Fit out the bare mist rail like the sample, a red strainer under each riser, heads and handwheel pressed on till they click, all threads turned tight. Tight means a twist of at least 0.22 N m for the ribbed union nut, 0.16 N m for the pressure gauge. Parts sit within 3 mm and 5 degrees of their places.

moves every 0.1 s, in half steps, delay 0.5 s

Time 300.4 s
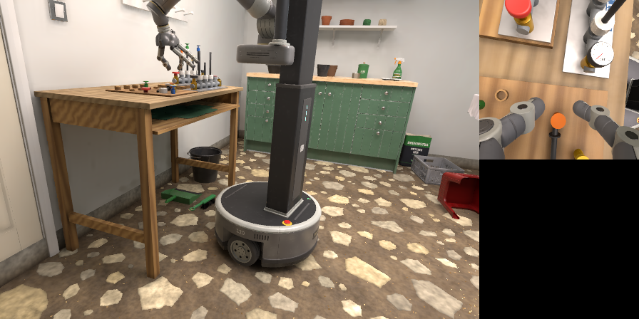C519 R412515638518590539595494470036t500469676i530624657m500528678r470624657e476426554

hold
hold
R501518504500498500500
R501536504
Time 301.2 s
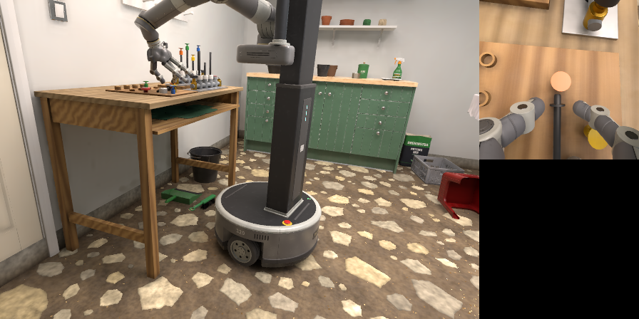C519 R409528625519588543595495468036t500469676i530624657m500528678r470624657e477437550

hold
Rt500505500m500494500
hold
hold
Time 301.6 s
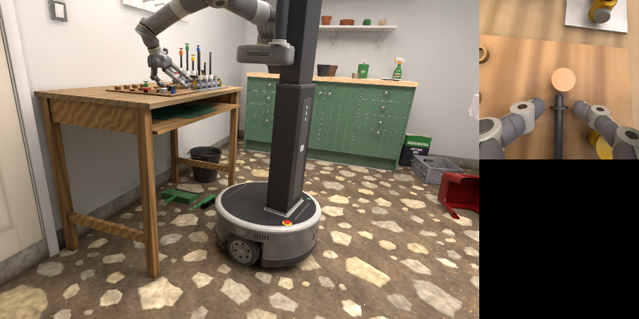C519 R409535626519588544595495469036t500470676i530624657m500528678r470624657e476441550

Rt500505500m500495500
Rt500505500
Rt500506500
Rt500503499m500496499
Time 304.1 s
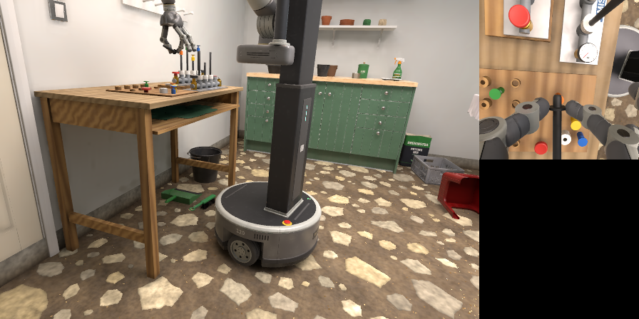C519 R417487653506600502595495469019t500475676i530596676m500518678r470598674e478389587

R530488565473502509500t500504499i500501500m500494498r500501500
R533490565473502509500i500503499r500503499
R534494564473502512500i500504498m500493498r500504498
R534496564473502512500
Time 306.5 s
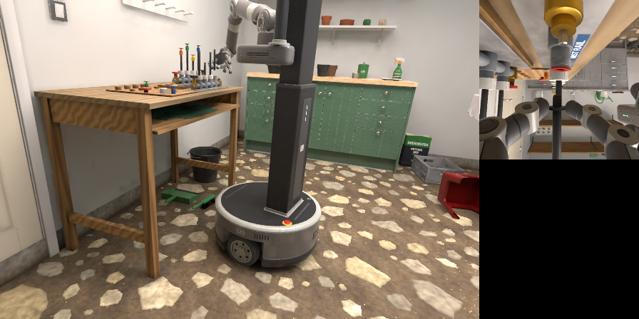C519 R463514730470541414594497466019t500475676i530596675m500518678r470599674e497430710

R503506500496500501500i500506497r500506497
R504512502494500503500i500506497r500506497
R506518503496500501500
R503516500
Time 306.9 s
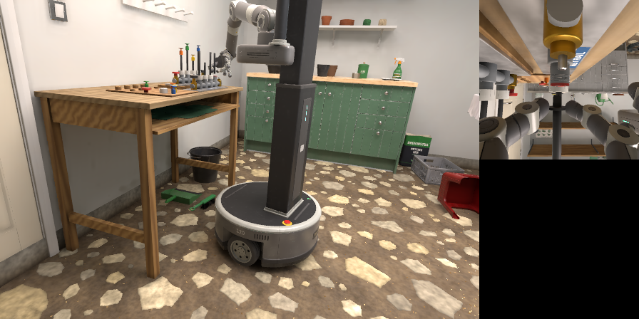C519 R463516730470541414594496466020t500475676i530595676m500518678r470595676e496431709

R499516499i500502499r500502499
R500516500
R500516500
R500514500
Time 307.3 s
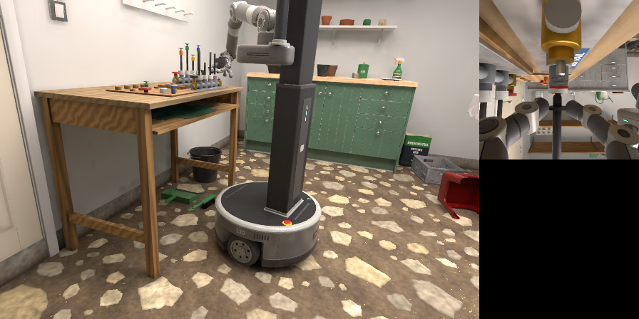C519 R463518730470539413594496466020t500475676i530600674m500518678r470600673e498434711

hold
hold
hold
R500502500
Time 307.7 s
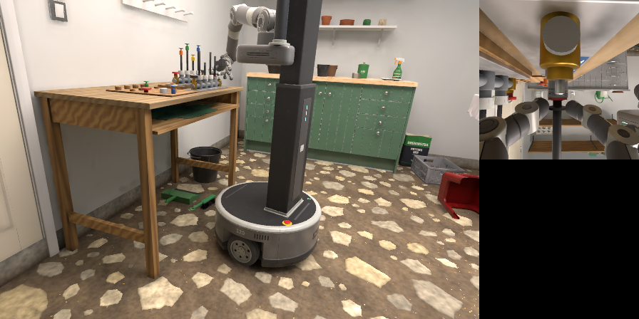C519 R464522730470538413594496466020t500475676i530602673m500518678r470602672e497437712

Rt500503499m500495498r500501500
Rt500501500m500498500
Rt500499500m500501500r500499500
R500500500500498500500t500498500m500502500r500499500
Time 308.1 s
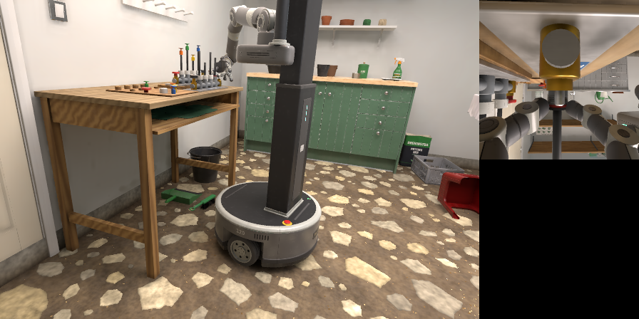C519 R464523730470538413594496466020t500475676i530602673m500518678r470602672e497438712

Rt500496500m500503500
Rt500495500m500504500
Rt500489500i500511493m500513500r500511494
R499498499500498500500t500491500i500516489m500513500r500514492
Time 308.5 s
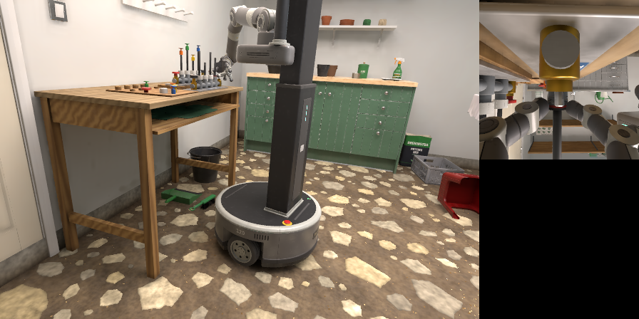C519 R464523730470538413594496466022t500474676i530602673m500519678r470603672e497438712

R499496499i500516489r500514491
R500484500i500512491r500512491
R499462499i500508494r500509492
R497430494r500507494
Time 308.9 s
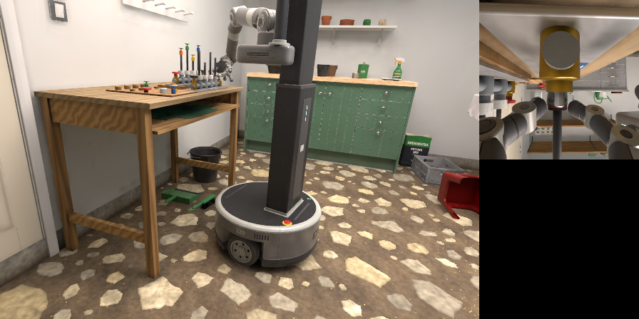C519 R464523730471538412594496467033t500469676i530605672m500525678r470604671e497438712

R494404484i500502498
R486396464504504499500
R478402441509510497500
R468424415510516496500i500501499
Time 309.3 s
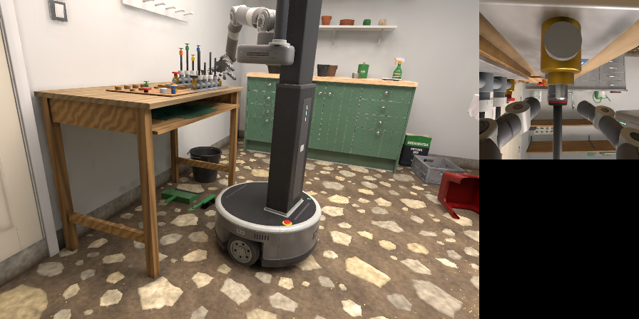C519 R463519730471538412594496467049t500463676i530622659m500535678r470621660e498435711

R461448399512518495500
R459470394513520493500e470404391
R457484392513520491500e500406397
R459496391515522489500e517412397
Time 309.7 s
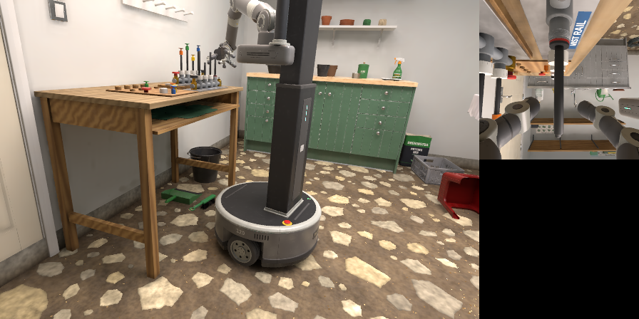C519 R460498722468542415593496463049t500463676i530624658m500535678r470625657e494412701

R456504388516524488500e517420389
R458508389516526488500
R460510395515526486500
R463512401515524486500
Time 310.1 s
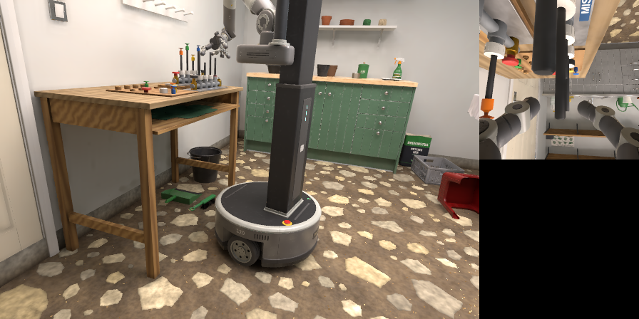C519 R451490699458552426586496449049t500463676i530624657m500535678r470625657e488390677

R463514401513524485500
R461516399512524486500
R460520398512524486500
R460522398512524483500
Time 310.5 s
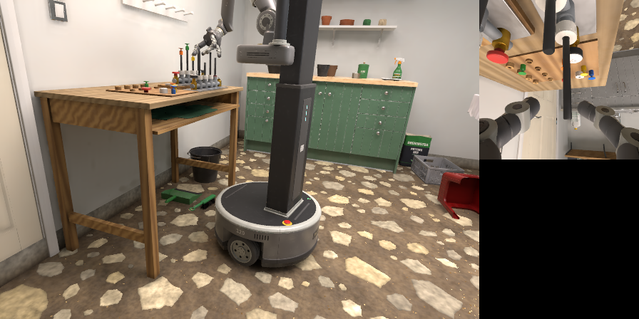C519 R441492675449564442573496432049t500462676i530624657m500535678r470625657e492375652

R457524395512524483500
R455528389510524485500
R455534389508522485500
R455538389506520486500
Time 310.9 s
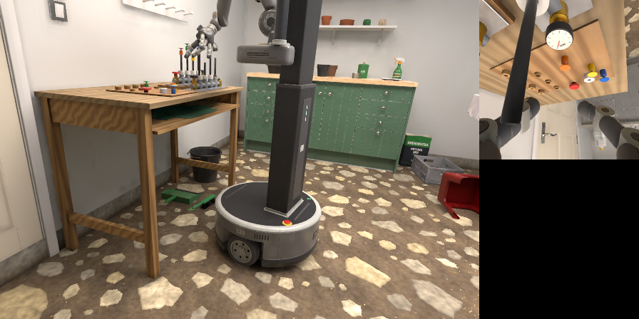C519 R432496653447574458559496419049t500462676i530624657m500535678r470625657e502366633

R453544391506516489500
R456552396506512492500
R461568411503506494500e431542425
R469580428e421554418
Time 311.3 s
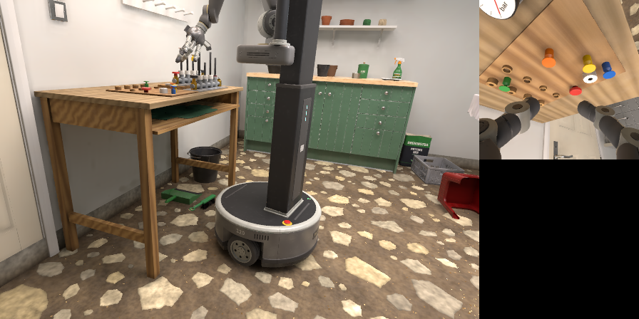C519 R423503630451583472542495409049t500462676i530624657m500535678r470625657e506364622

R478574455
R489556483
R496530498
hold
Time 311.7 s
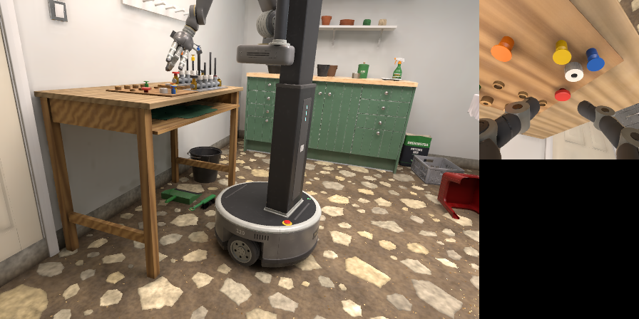C519 R414515607455587481532496405049t500462676i530624657m500535678r470625657e495371608

R497502500
hold
R500502500
R500514500
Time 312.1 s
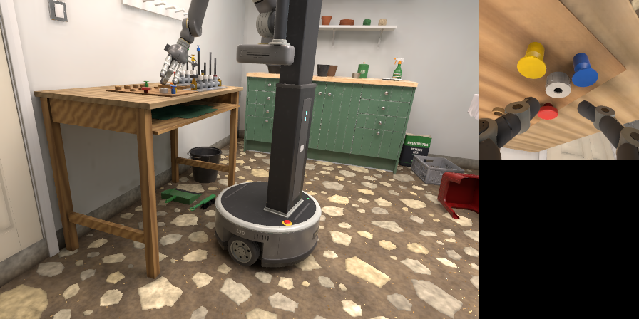C519 R411528601455587480533496406049t500462676i530624657m500535678r470625657e484379598

R500528500
R499534499
R499530499
R501518501
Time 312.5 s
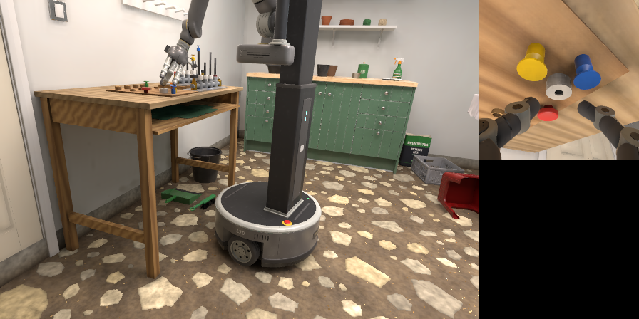C519 R411528601455587480533496406049t500462676i530624657m500535678r470625657e483380597

hold
hold
hold
hold
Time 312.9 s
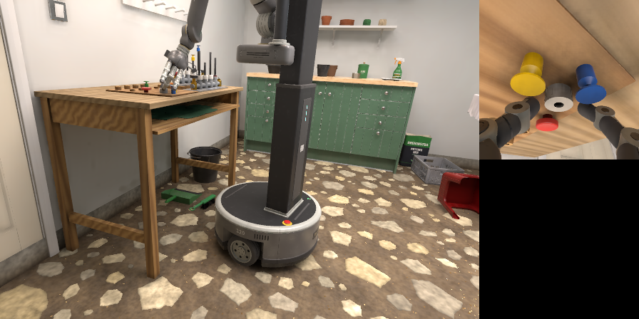C519 R411535601455587480533496406049t500462676i530624657m500535678r470625657e478385593

Rt500506500m500495500
hold
Rm500495500
Rt500506500m500495500
Rt500503499m500497499
Rt500509498i500497503m500489497r500496503
Rt500516495i500493506m500478493r500493506
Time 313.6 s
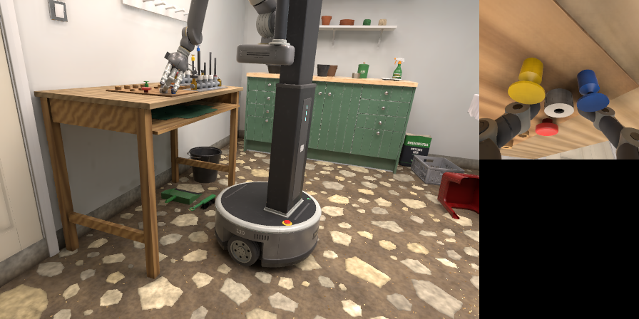C519 R411535601454587480533496406045t500464676i530624657m500533678r470625657e478386593

Rt500516495m500478493r500492506
R500490500t500509498i500492506m500488497r500492506
R500470500i500492506m500489497r500492506
R501442507t500508498i500492506r500492505
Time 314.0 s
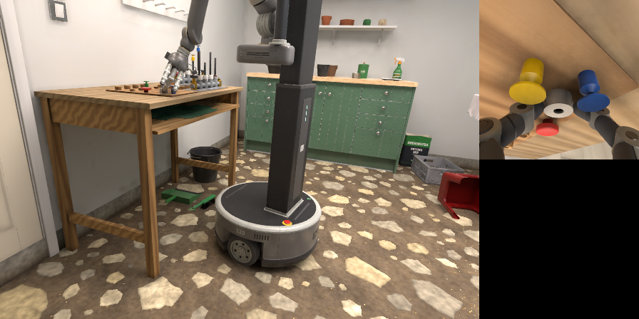C519 R411535601454587480533496406035t500469676i530624657m500527678r470624657e478386593

R502414520i500492505r500492505
R504406534500496500500t500509497i500492505m500487496r500492505
R505420547500488500500t500511497i500492505m500485495r500492505e560454570
R505436555500482500500t500512496i500492505m500482494r500492504e546470550
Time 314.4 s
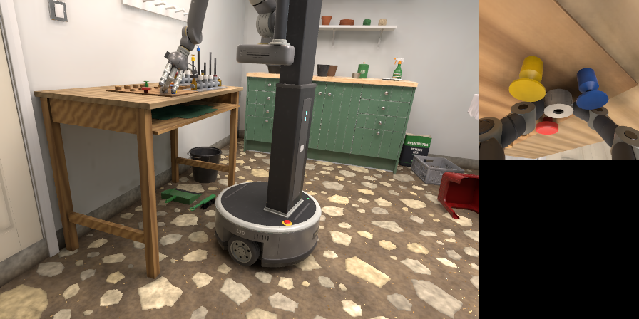C519 R411532601454587480533496406033t500470676i530615665m500526678r470614665e480383595

R509440565500476500500t500514496m500480493r500492504e536480530
R517440583499468499500t500515495m500478492r500493504e526484528
R523444596499462499500t500516495m500477492e514490536
R527448606499458499500t500515495
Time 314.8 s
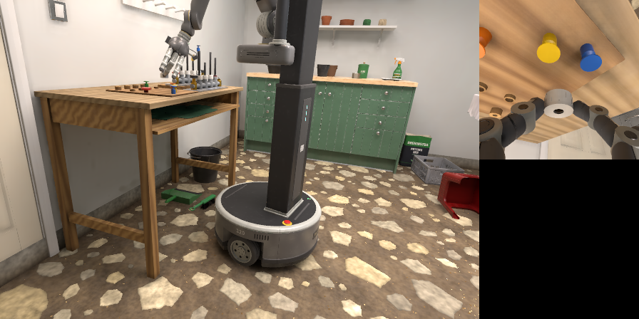C519 R412514608455586478537496407033t500470676i530605671m500526678r470604671e494370610

R530452609501454499500
R533458612501450499500m500478492
R535462612499448499500
R535464612499448499500
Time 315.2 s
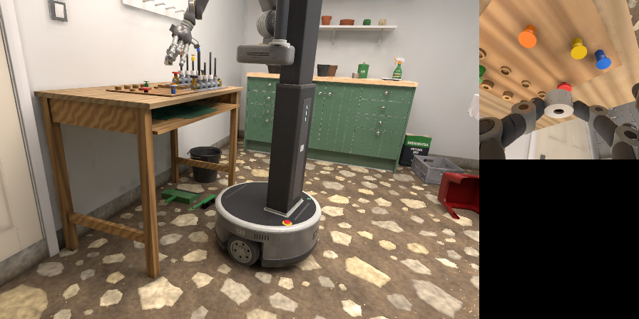C519 R415501625461586468557496418032t500471676i530600675m500526677r470596676e501367618

R537466610499446499500
R538468609500446497500
R538470609500446500500
R541472609500448500500
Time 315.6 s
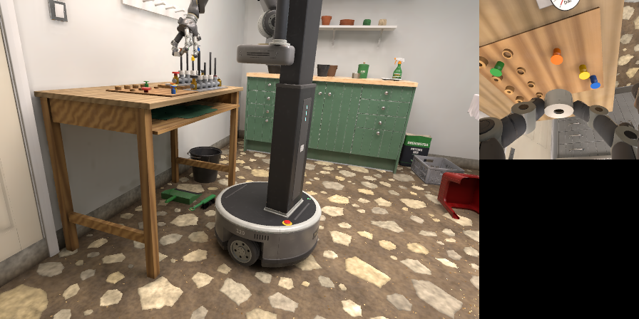C519 R423491649475587457583496445032t500471676i530600675m500526677r470595676e497368628

R544474609499450499500
R545476608499452499500
R547480607499456499500
R550482604500460500500
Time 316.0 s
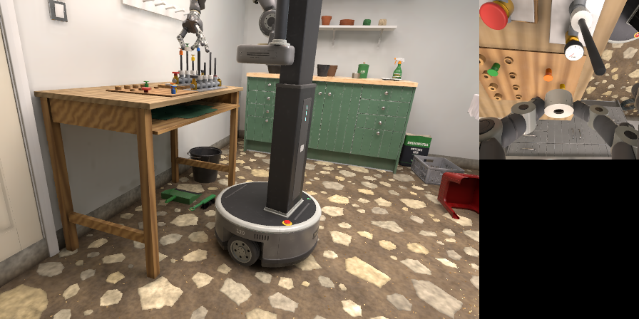C519 R432483673494587451598496482032t500471676i530599675m500526677r470595676e489373640

R553488604500466500500
R558496604500472500500
R557512597500480500500
R556536584
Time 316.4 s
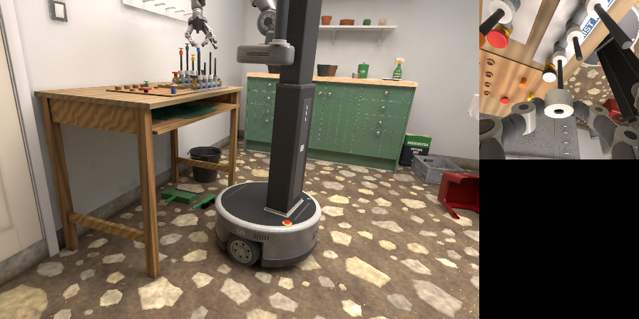C519 R442477697513587452598496518032t500471676i530599675m500526677r470595676e484380654

R544554560
R523554531
R507540507
R501518499
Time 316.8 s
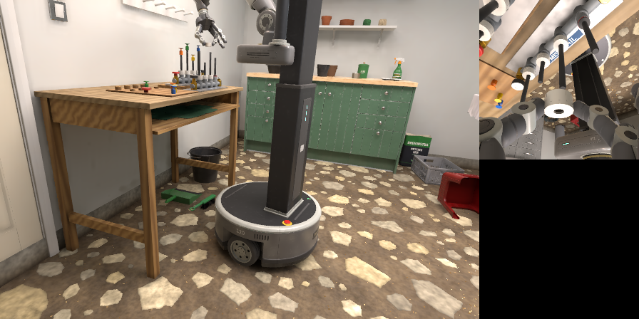C519 R455477719522587456592496539032t500471676i530599675m500526677r470595676e484386667

Rt500513496m500480493r500499500
Rt500508498i500499500m500487496
Rt500506498m500490497
Ri500499500
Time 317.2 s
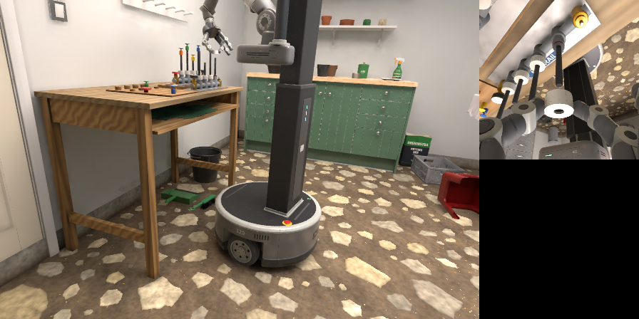C519 R461487728523587455592496539032t500471676i530599675m500526677r470595676e482392674

Ri500498501
R500500500t500508498i500497501m500489497
R499502499m500488497
Rm500488496
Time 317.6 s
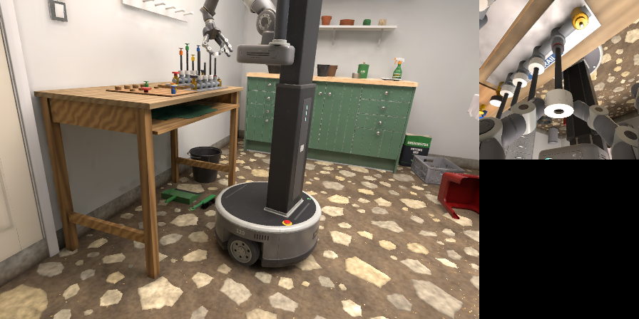C519 R461488728523587456592496539033t500470676i530598675m500526678r470594677e482392673

Ri500499500
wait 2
R503514500
R503530500
R503534500
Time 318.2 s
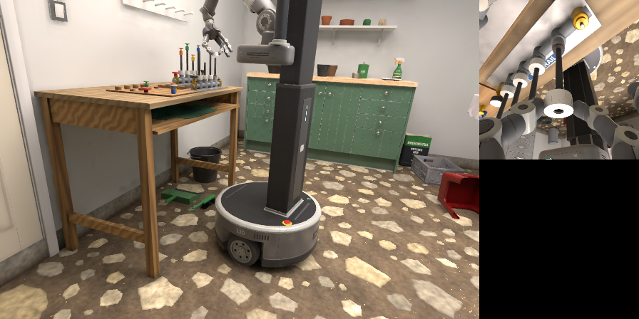C519 R461488728523587456592496539033t500470676i530595676m500526678r470594677e482392673

R500528500
R500522500
R500518500
R500524500
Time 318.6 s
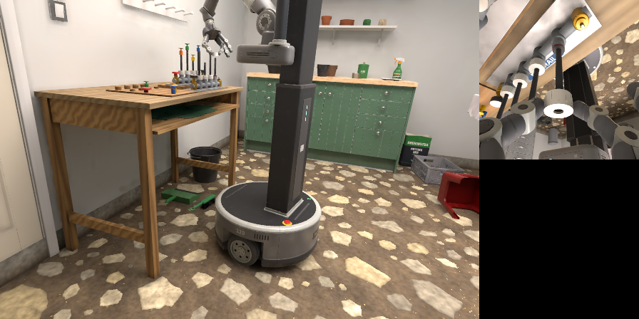C519 R462490727523587456592496539033t500470676i530594676m500526677r470594677e482393674

R500534500
R500554500
R500570500
R501568499t500510497m500487496r500501500
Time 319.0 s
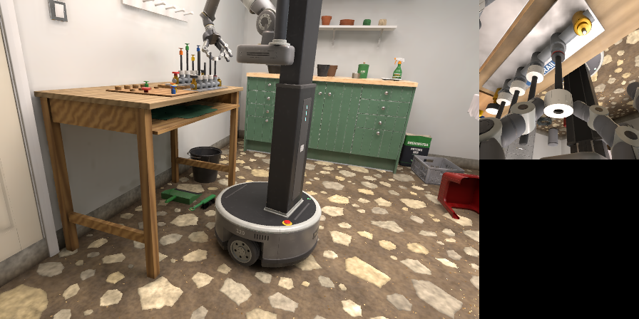C519 R462496728523587456592496539033t500470676i530594676m500526677r470594677e480395675

R501554499t500512497m500484495
R500536500t500514496m500481493
R500524500t500515495m500478492
R500518500t500510497i500499501m500485495r500498500
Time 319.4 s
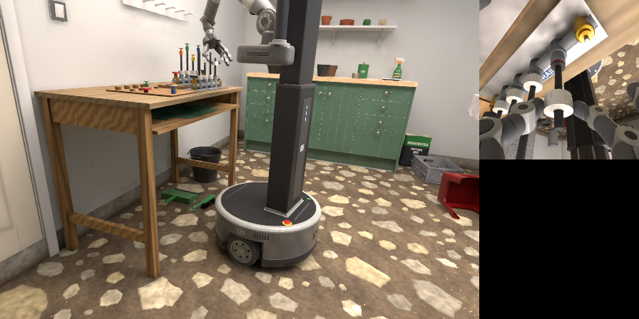C519 R462506728523587456592496539033t500470676i530594676m500526677r470594677e477400678

R499516499t500508498m500489497r500499500
R499516499t500507498
R500516500
Ri500501499
